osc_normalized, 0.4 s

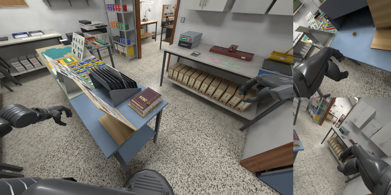R 386 -320 343, 34 -1 -94, 94 -2 34, 14, tips 15 32 124, 23 61 125, 6 62 126, -10 40 66, -22 39 59. L 314 524 100, 0 0 -100, -97 -25 0, 41, tips 15 -18 124, 24 -74 125, 6 -75 125, -10 -40 66, -22 -39 60. Base. Head 8 45. Camera 69 16 601, 70 10 -71, 14 -99 0

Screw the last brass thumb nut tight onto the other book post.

[0.000, -0.009, -0.002, 0.000, 0.000, 0.000, 0.69, 0.000, 0.000, 0.000, 0.000, 0.000, 0.000, 0.000, 0.000, 0.000, 0.000, 0.000, 0.000, 0.000, 0.000, 0.000, 0.001, -0.008, 0.004, 0.000, 0.000, 0.000, 0.14, 0.000, 0.000, 0.000, 0.000, 0.000, 0.000, 0.000, 0.000, 0.000, 0.000, 0.000, 0.000, 0.000, 0.000, 0.000, 0.000, 0.039, -0.018, 0.000, 0.000]
